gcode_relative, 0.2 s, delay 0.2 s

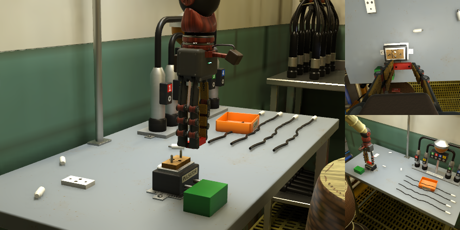R 460 -47 996, 0 0 -100, 4 -100 0, 55. Base. Camera -12 839 1259, 50 -84 -22, -86 -51 1

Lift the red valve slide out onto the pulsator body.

G91 G1 X-13.3 Y-11.5 Z-33.4 A0.0 B0.0 C0.0 S46.4
